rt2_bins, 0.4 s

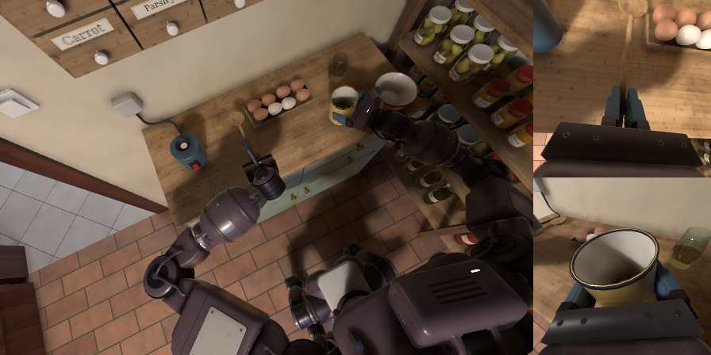R 714 -230 101, 87 43 -22, 47 -87 14, 80. L 683 117 78, 74 -3 -67, -6 -100 -2, 11. Camera 377 175 810, 30 -8 -95, -44 -90 -6

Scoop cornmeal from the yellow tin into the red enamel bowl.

0 132 131 133 78 122 146 60 106 123 158 138 148 83 255
